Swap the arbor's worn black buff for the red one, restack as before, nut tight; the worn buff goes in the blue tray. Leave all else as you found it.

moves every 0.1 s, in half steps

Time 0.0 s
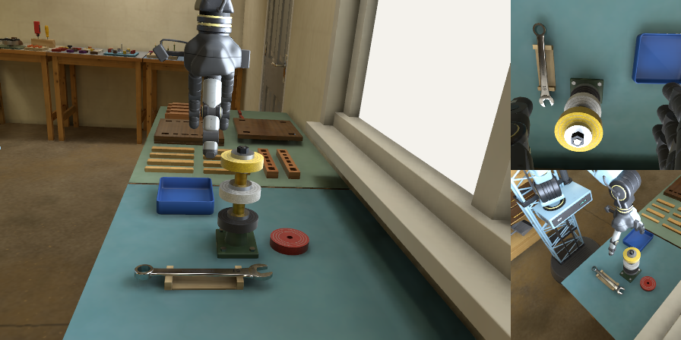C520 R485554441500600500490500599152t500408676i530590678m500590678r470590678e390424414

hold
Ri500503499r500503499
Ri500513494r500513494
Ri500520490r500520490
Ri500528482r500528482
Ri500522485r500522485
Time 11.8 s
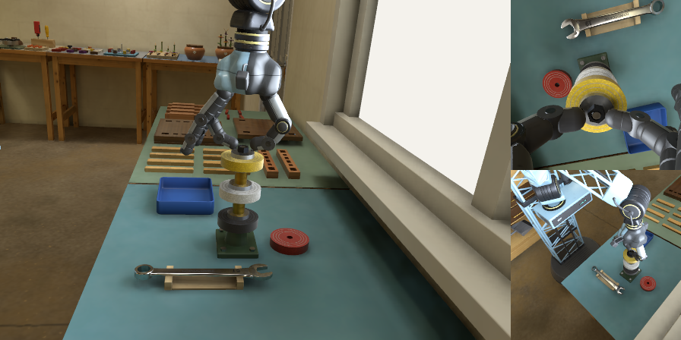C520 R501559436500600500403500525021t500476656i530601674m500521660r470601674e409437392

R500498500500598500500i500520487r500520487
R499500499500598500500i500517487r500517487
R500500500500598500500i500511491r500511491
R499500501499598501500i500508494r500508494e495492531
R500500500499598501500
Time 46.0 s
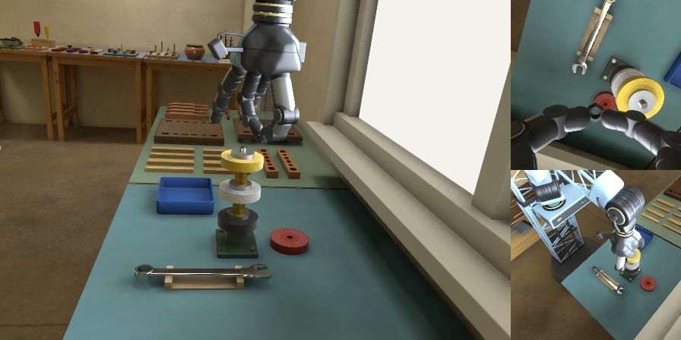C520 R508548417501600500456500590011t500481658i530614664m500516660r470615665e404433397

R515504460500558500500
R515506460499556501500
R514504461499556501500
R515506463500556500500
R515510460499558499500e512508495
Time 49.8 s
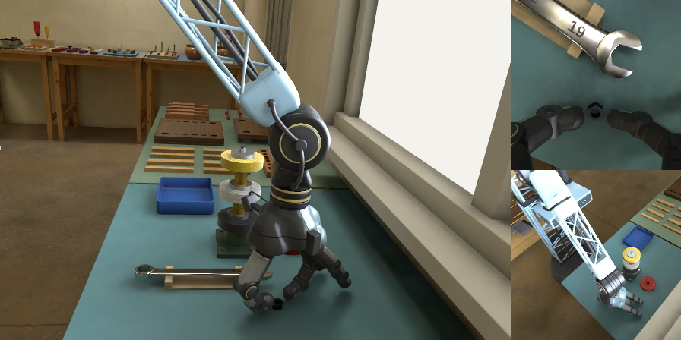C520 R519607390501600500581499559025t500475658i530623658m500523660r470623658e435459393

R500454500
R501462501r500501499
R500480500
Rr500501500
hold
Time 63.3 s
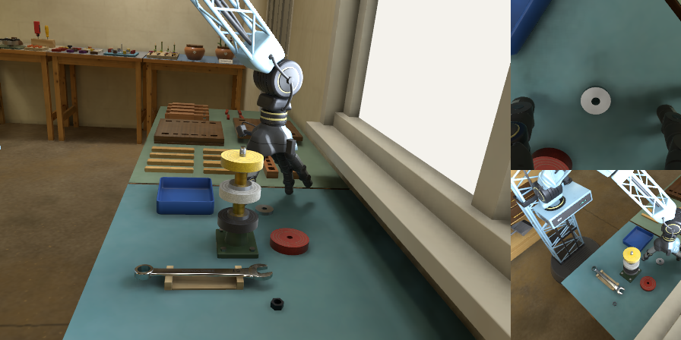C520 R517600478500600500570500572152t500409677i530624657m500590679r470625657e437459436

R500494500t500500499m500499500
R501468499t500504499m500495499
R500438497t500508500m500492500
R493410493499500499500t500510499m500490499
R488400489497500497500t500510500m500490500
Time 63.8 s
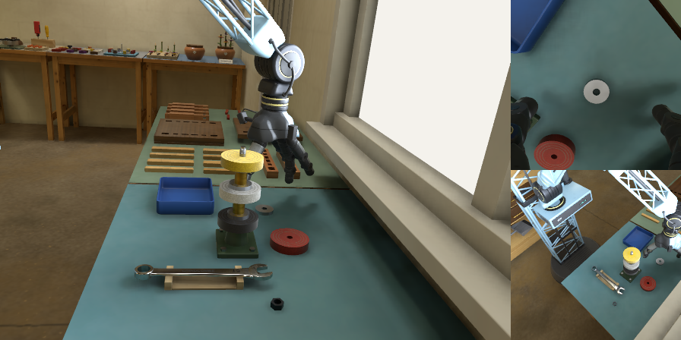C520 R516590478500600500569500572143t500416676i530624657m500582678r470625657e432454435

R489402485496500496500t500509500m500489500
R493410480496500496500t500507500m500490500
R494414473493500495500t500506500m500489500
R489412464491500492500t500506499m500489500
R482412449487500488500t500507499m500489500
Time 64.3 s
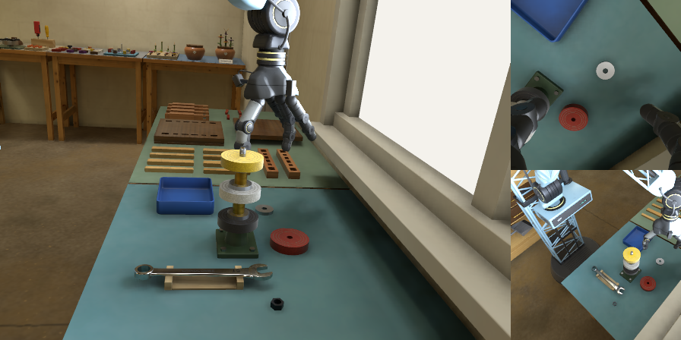C520 R514567472506600495569500572116t500427677i530624657m500566678r470625657e419441433

R474416435484500485500t500507499m500495500
R468430422480500480500t500508500m500495500
R462446413479500479500t500508500e411446488
R459466406476500476500t500498500
R459480400476500476500t500501500i500497503m500491500r500497503
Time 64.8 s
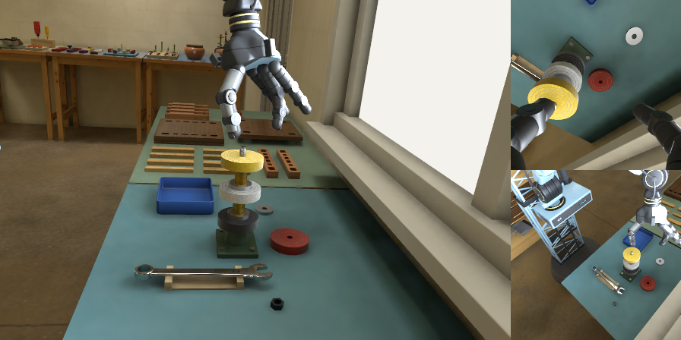C520 R506551452522595479569499572099t500436676i530624657m500558678r470625657e397427430

R461492414477500477500i500501500m500499500r500499500
R468500432481500482500t500505500m500501500
R484504461t500506500
R495502486495500497500r500505496
Rr500505496
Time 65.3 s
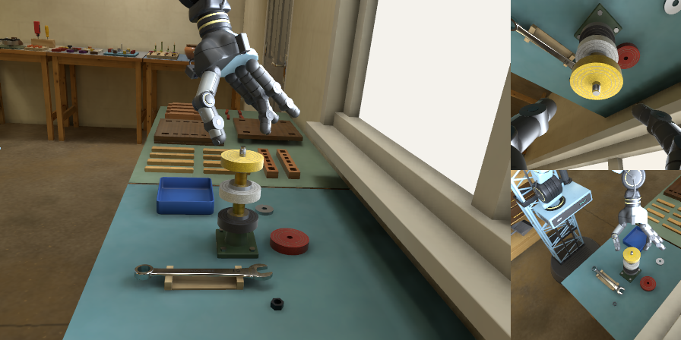C520 R500550437534588468569499572095t500439676i530623658m500557678r470620661e386422430

hold
R500500500r500503497
R500514500
R500536500
R500552500
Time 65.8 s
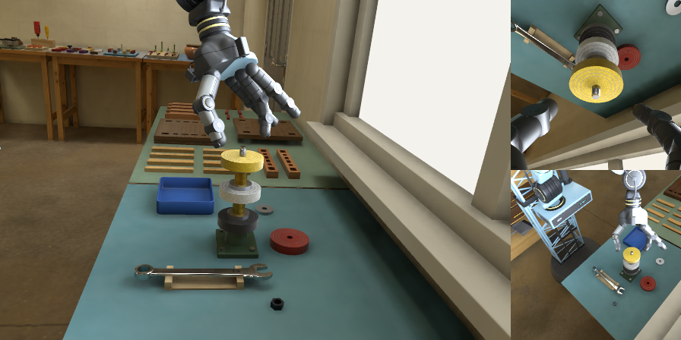C520 R500553437534588468569499572094t500440676i530623658m500557678r470625657e388423431

R499550499
R499536499
R499528499
R500520500
hold
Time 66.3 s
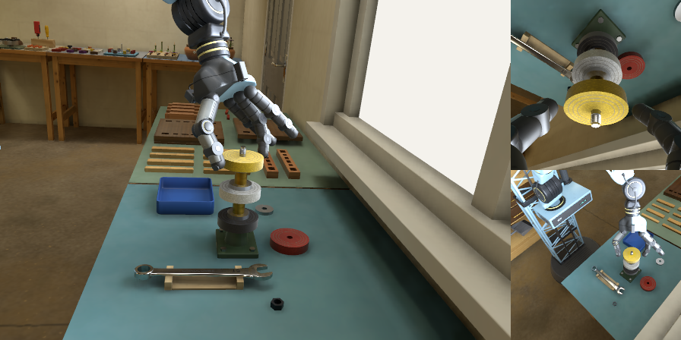C520 R500562437534588468569500572094t500440676i530623658m500557678r470625657e393425433

hold
hold
hold
R501500501t500501500m500498500
Rt500505500m500495500
R501500501t500508500m500492500
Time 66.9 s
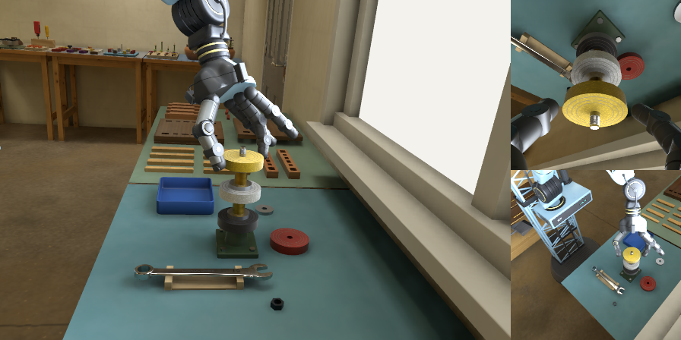C520 R500562437534588468569500572089t500442676i530623658m500555678r470625657e393426433

Rt500511500m500489500
Rt500509500m500488500
Rt500509500m500488500
Rt500500499m500499500
Rt500505500i500499500m500492499r500497503
Rt500511499i500496503m500483497r500493506
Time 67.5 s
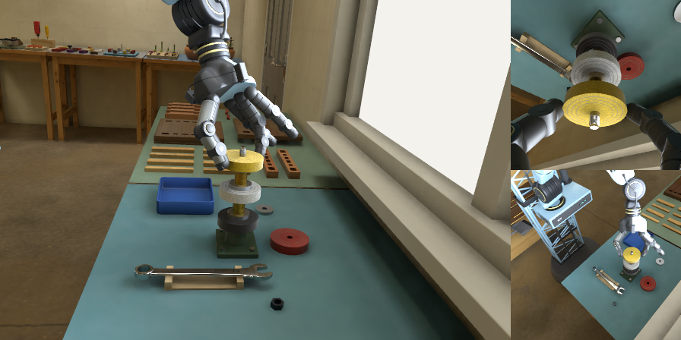C520 R500562437534588468569500572074t500449676i530623659m500546678r470625657e393426433

R500498500t500515498i500492506m500477495
Rt500515498i500493505r500492506
Rt500517497i500495504m500477495r500492506
Ri500498501m500477496r500492506
Rt500516498r500492505
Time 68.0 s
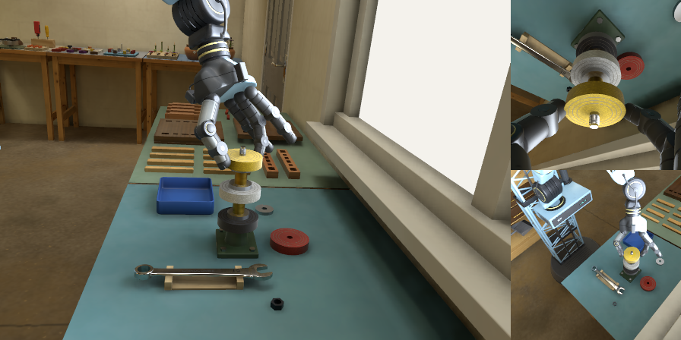C520 R500562437534588468569500572066t500453675i530608670m500542677r470613666e393426433

Rr500492505
Ri500502498r500492505
Rr500492505
Rr500492505
R500498500
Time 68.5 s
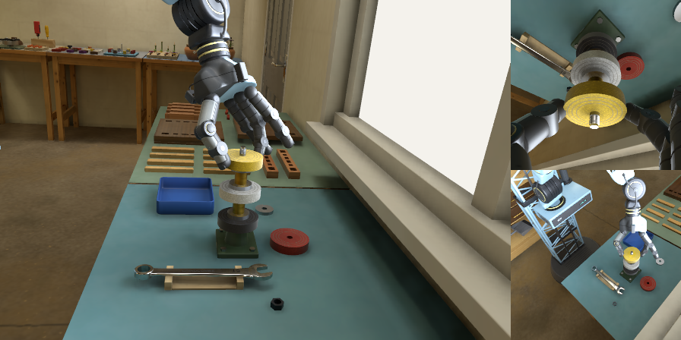C520 R500562437534588468569500572067t500453676i530602674m500543678r470601674e393426433

hold
R500496500
hold
R500494500
R500492500
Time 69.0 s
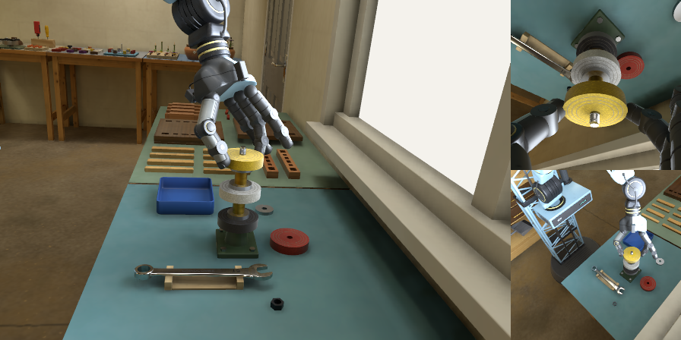C520 R500561437534588468569500572069t500452676i530602674m500544678r470598675e393425433

R500480500
R500468500
R500458500
R500456500
R500460500
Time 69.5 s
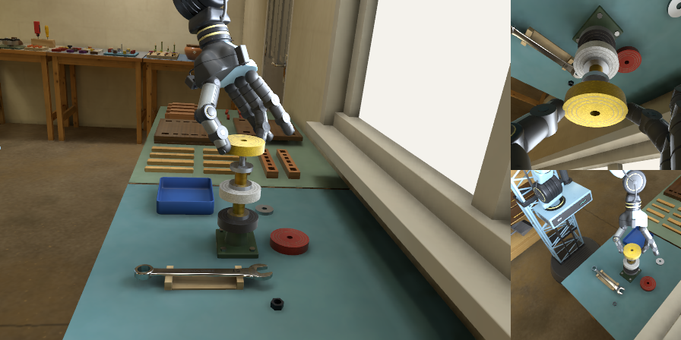C520 R500554437534588468569500572071t500451676i530602674m500545678r470598675e389423431

R499466499
R499482499
hold
R500500500
hold
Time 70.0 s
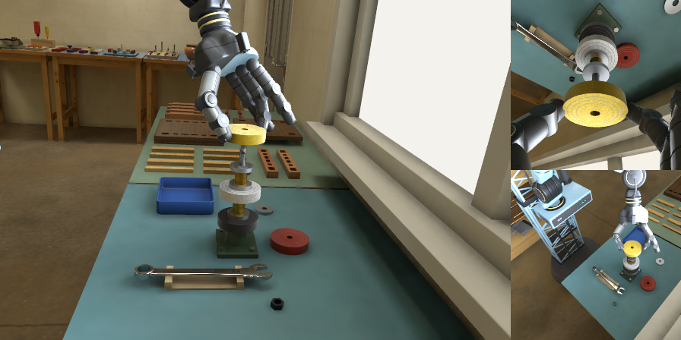C520 R500549437534588468569500572071t500451676i530602674m500545678r470598675e386422430

hold
hold
R504486510
R509474525
R521486554
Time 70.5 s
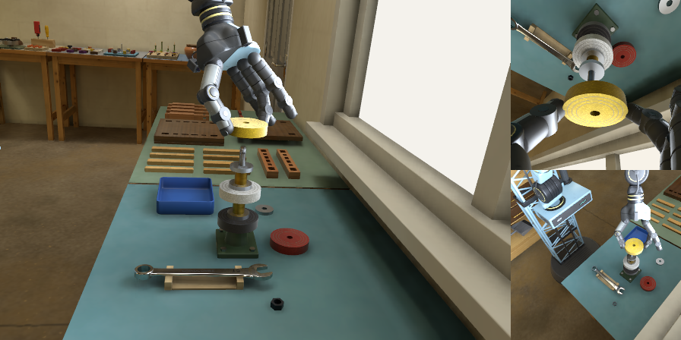C520 R501546441534588468569499572071t500451676i530602674m500545678r470598676e386422431

R530510578
R536532594499500501500
R536536597
R533544591
R532554587
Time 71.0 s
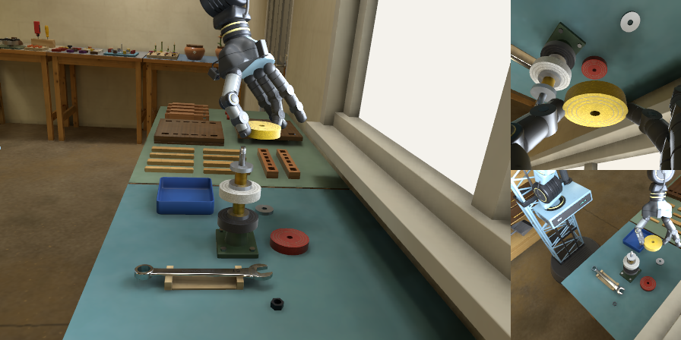C520 R510554463533588467570501572071t500451676i530602674m500545678r470598676e399429441

R530568578
R524578569
R520588555e557550540
R515592540
R509590525
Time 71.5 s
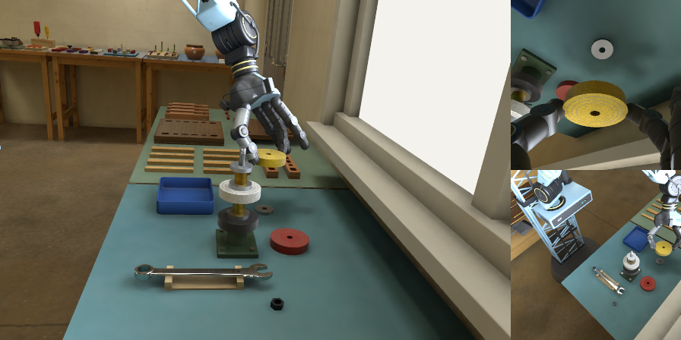C520 R515575478533588467570501572071t500451676i530602674m500545678r470598676e414442452

R501580516
R500562508
R503546503
R503524500
hold
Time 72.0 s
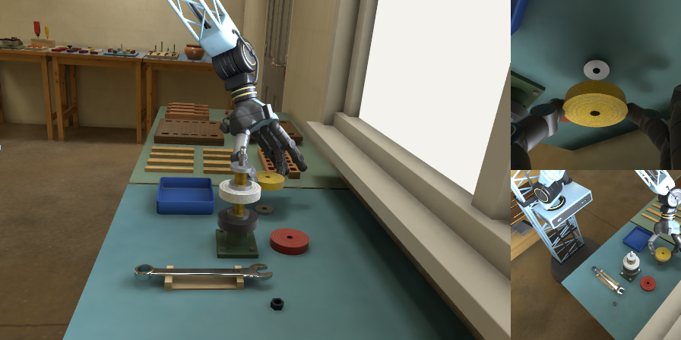C520 R516588480534588467569500572071t500451676i530602674m500545678r470598676e420449458

hold
hold
hold
R499520499t500513498i500506496m500479496r500500499
R499540499t500511499m500483497
R500558500t500509499m500485498
